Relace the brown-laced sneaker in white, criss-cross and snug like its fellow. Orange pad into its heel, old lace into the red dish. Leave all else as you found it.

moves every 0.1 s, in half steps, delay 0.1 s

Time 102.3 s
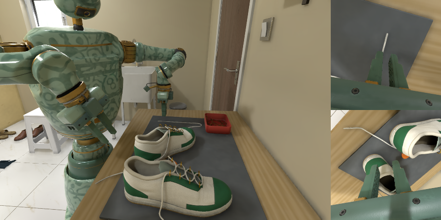C522 R469558356542588521540461583024e376510324 L501589458500600500515500599013e524521526

R548458520506466496500
hold
hold
hold
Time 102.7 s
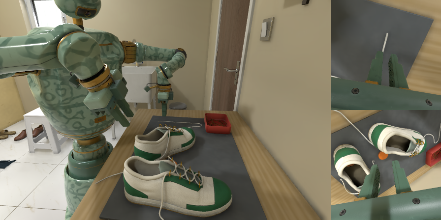C522 R480549360536586535517457589024e389508325 L501589458500600500515500599013e524521526

hold
hold
R499498502 L499500502
L501500503
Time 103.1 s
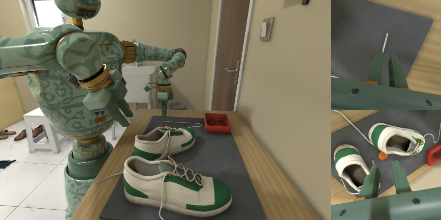C522 R480549360536586535517457588024e389508325 L501589458500600500515500599013e524521526

hold
hold
hold
L501516498
